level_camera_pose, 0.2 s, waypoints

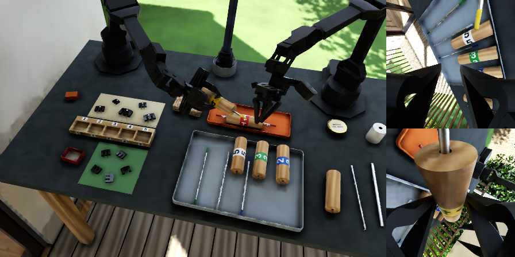R 79 682 686, 82 57 11, 44 -74 51, 39. L 199 638 567, -26 84 -48, 59 53 61, 30. Camera 833, 0 77 64, 100 -1 0
R520670421582557511544426551039 L550660392474584452559553561030

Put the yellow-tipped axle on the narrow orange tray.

R524672424577563510547434558035 L557659385480589459562544565030
